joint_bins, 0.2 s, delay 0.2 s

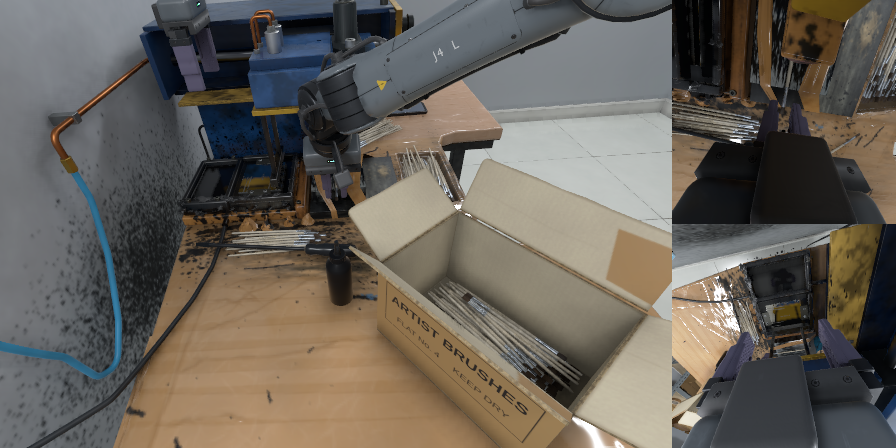R joints 36 -5 -6 54 -4 -90 12, 621 -159 275, 0 0 -100, 0 -100 0, 94. L joints 14 -7 -30 50 -28 -53 -35, 395 -56 73, -1 -29 -96, -100 0 0, 19. Torso joints 674. Camera 380 520 474, 3 -76 -65, -100 2 -7

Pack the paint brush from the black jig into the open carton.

128 128 128 128 128 128 128 255 130 126 127 122 131 131 127 51 128
